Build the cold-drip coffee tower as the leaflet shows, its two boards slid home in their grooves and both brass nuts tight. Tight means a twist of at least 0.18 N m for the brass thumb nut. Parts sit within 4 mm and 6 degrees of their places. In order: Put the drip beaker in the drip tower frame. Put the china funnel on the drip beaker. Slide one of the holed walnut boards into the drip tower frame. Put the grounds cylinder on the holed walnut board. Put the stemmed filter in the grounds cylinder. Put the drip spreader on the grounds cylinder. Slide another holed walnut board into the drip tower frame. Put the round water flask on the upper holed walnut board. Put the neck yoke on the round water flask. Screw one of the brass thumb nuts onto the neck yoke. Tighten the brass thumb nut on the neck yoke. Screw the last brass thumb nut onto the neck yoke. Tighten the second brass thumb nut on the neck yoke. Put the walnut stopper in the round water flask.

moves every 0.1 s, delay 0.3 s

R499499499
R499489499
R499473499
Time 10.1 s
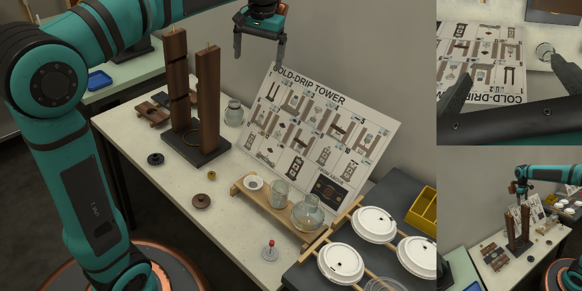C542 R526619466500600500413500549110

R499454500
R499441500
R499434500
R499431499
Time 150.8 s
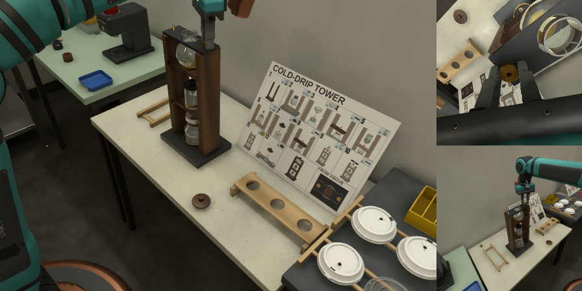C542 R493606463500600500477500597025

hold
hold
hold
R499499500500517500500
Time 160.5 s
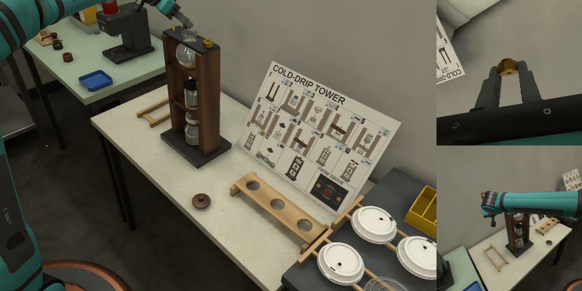C542 R477613517563572529458500591024

R493474458
R496492468500498500500
R497506479500497500500
R499510489
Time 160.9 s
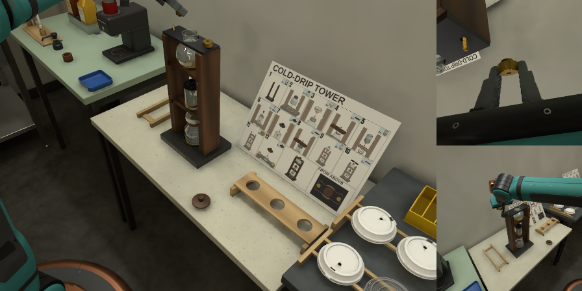C542 R474598501562572530456500590024

hold
hold
hold
hold
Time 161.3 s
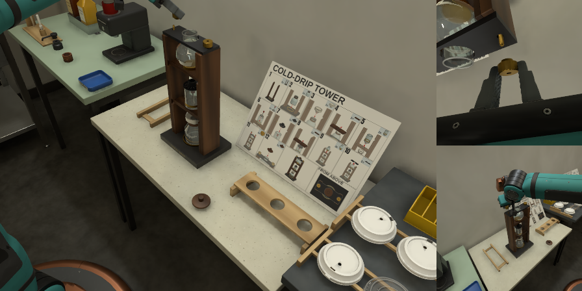C542 R473597492561572532453500588024

R494499497
R489500495
R489502494
R492504496
R497506498
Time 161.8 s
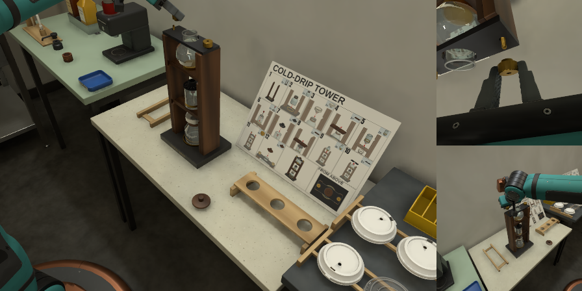C542 R473598492561572532453500588024

R499508499
R500509499
R500509498
hold
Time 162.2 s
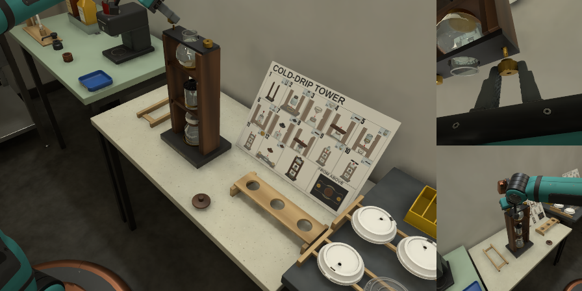C542 R470600490561572533453500588024

R500508499
hold
hold
R500504499
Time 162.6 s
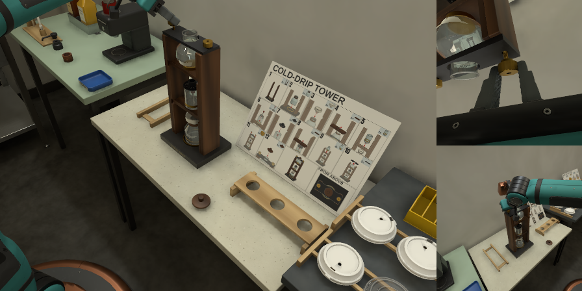C542 R470601490562571534453499588024

R500499499
R501497499
R502495500
R502494499
hold
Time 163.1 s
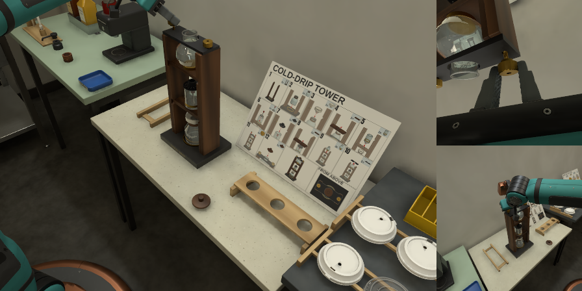C542 R470601490561572533453500588024

hold
hold
hold
R499500499
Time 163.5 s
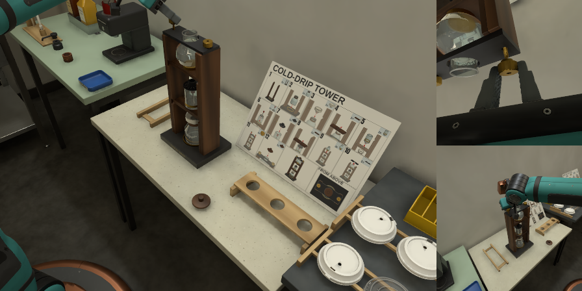C542 R470600490561572532453500588024

R499502499
R499504499
R499505499
R500505499
R500505499
R500503499
